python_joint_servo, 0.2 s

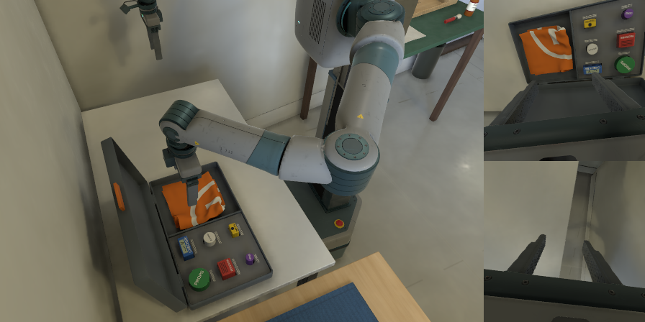R joints 104 59 -123 103 -87 68 37, 571 -411 213, 0 0 -100, 7 -100 0, 74. L joints 78 54 -80 99 89 -82 47, 620 314 249, 3 -17 -98, -6 98 -18, 108. Torso joints 802. Base. Camera 680 922 1005, -22 -63 -75, -94 33 1
right.servo_j([1.819, 1.031, -2.152, 1.798, -1.527, 1.183, 0.648])
right.gripper.move(0.074)
left.servo_j([1.359, 0.948, -1.401, 1.724, 1.549, -1.437, 0.819])
left.gripper.move(0.108)
torso.move(0.802)
base.move(0.000, 0.000, 0.000)

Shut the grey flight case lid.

left.servo_j([1.492, 0.857, -1.406, 1.640, 1.533, -1.621, 0.834])
